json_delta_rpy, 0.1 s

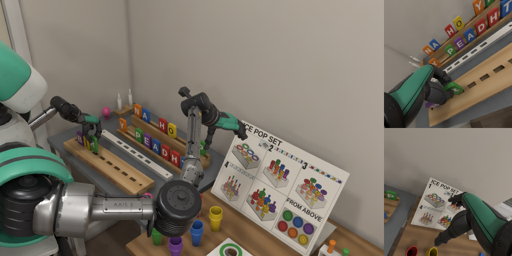R 622 -52 309, 13 11 -99, 99 -4 12, 96, tips 15 -12 123, 21 106 124, 4 106 125, -13 107 122, -28 104 102. L 356 456 102, 0 0 -100, -97 -26 0, 7, tips 15 -35 124, 24 -57 125, 6 -58 125, -10 -42 56, -22 -42 51. Base. Camera -9 -835 993, 46 70 -54, 84 -53 2

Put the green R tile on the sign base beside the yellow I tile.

{"left": {"position": {"x": 0.0, "y": 0.1, "z": -1.8}, "grip": 0.00}}
